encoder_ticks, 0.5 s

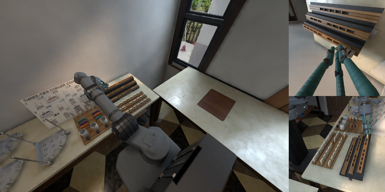R joints -25 20 77 28 -62 78 -57, 797 -59 145, 25 -57 -78, -72 43 -54, 15. Torso joints 778. Base. Camera -2 118 829, 49 -42 -76, -65 -76 0
1769,2273,2929,2363,1344,2939,1401,15,778,0,0,2048

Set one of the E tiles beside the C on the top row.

1755,2290,2911,2378,1345,2937,1398,26,778,0,0,2048
